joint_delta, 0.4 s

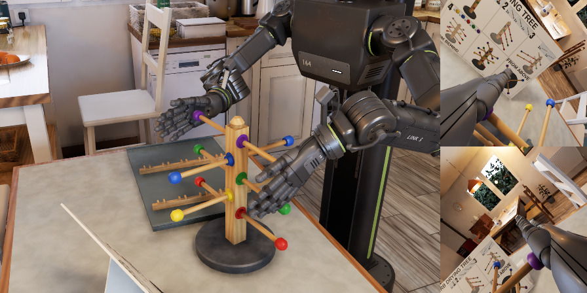R joints 56 8 -63 87 -8 -47 151, 644 132 271, 47 88 -8, 87 -48 -12, 25, tips 46 88 62, 22 120 81, 4 129 86, -14 122 82, -34 103 71. L joints 45 52 -24 82 82 -58 84, 649 320 253, 36 -89 -27, -70 -45 56, 25, tips 47 -87 62, 23 -121 81, 3 -129 86, -15 -122 82, -33 -103 71. Torso joints 699. Base. Camera 1089 822 611, -53 -73 -44, -81 59 0

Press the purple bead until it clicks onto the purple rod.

R503480500477494504500501t501499500i500500500m500500500r500500500l500500500 L499502500506497501503501t500500500m500500500r501501500l500500500 B500500500
